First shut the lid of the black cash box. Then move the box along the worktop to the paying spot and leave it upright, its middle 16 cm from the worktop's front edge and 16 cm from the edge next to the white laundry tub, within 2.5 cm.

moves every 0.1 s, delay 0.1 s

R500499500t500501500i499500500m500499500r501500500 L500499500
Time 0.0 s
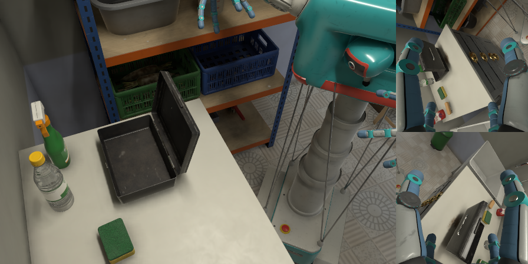C551 R521629446530560425409494458126t500427623i572500623m500572623r428500623e517642541 L599640363448567552584531544126t500573623i573500623m500427623r427500623e687643342

R493505499501498504500t500509500i491500500m500491500r509500500
R481515497502495510500t500512500i488500500m500488500r512500500
R473522495503493513500t500511499i489500499m500489499r511500499 L500499501
R471523494503493514500t500508499i490500499m500490499r510500499
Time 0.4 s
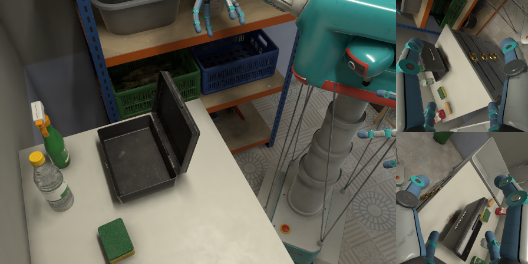C551 R516634445528564428412486454111t500438623i562500624m500562624r438500624e516643540 L599640363448567552584531544126t500573623i573500623m500427623r427500623e687643342

R471522494503493515500t500506500i489500500m500489500r511500500e493498495
R471522495504493515500t500505500i488500500m500488500r512500500e493495495
R471522495504493515500t500505500i495500500m500495500r505500500e493496495
R470522495503493515500t500506500i495500500m500495500r505500500e493497493
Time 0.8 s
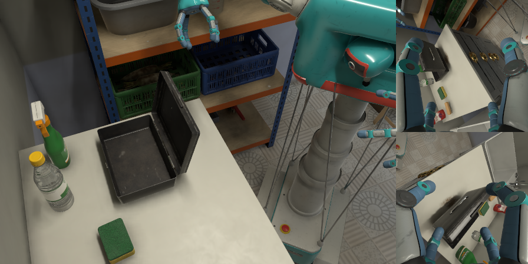C551 R502645443520573435423471443090t500446623i549500623m500549623r451500623e513642537 L599640363448567552584531544126t500573623i573500623m500427623r427500623e687643342

R470521494503493514500t500508500
R470520494503493514500t500505501i486500499m500486499r514500499
R469520494504493515500t500501500i499500500m500499500r501500500
R469520494504493515500t500501500i498500500m500498500r502500500
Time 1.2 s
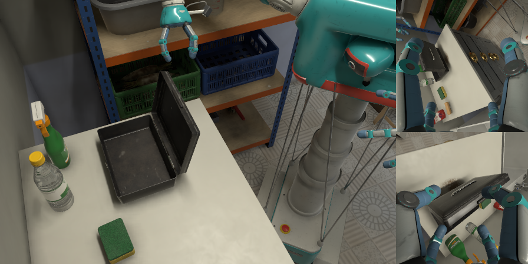C551 R489655440511579440437458434075t500453623i541500623m500541623r459500623e509641534 L599640363448567552584531544126t500573623i573500623m500427623r427500623e687643342

R477515496502495511500i505500500m500505500r495500500
R490506499501498505500
Rt500501500
hold
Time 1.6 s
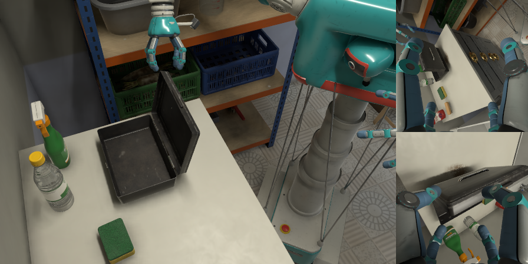C551 R481661439504582443448453429078t500454623i545500623m500545623r455500623e507640532 L599640363448567552584531544126t500573623i573500623m500427623r427500623e687643342

hold
hold
R501498500
R501497501
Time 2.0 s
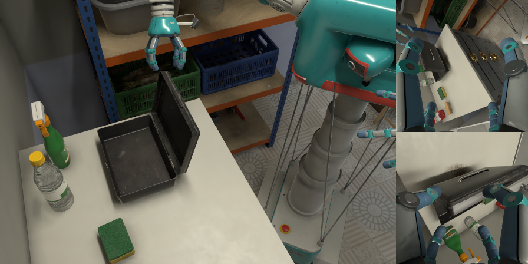C551 R481661439504582443447453429078t500454623i546500623m500546623r454500623e507640532 L599640363448567553584531544126t500573623i573500623m500427623r427500623e687643342

hold
hold
R501500498
R502508489
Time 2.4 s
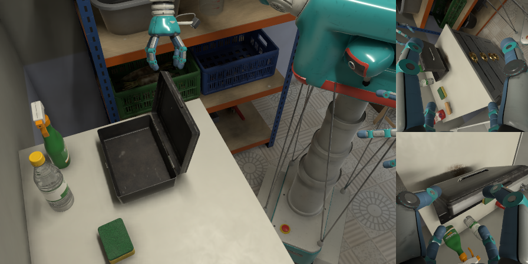C551 R481660439504582443447453429078t500454623i546500623m500546623r454500623e507640532 L599640363448567553584531544126t500573623i573500623m500427623r427500623e687643342

R503516479e491494490
R503517474499502498500e489491488
R500513476499505496500
R492506481499510493500
